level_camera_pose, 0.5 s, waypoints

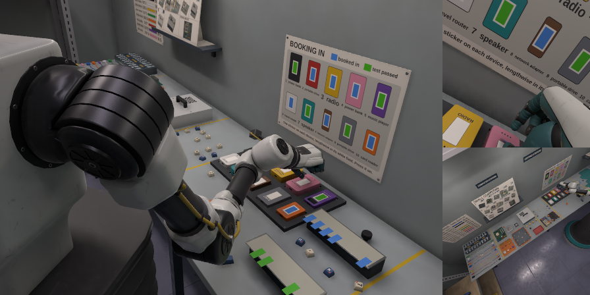R 254 572 880, 26 91 33, 81 -39 45, 9, tips 15 30 124, 16 64 125, 6 44 75, -10 40 66, -21 39 60. Base. Camera 634, 0 49 87, 100 -1 0
R563643470526591533581461545009t500500500i500500500m500500500r500500500l500500500 B500500500

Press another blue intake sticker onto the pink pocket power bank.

R562646470491599513587501549009
